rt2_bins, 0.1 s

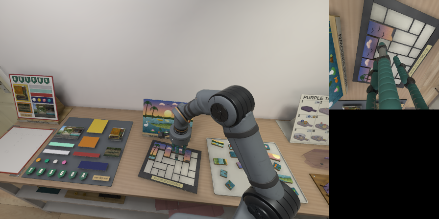R 461 156 63, 0 0 -100, -63 -78 0, 49. Base. Camera 23 178 776, 73 8 -67, 11 -99 0

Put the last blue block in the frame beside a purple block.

0 127 106 128 127 129 103 157 128 128 128
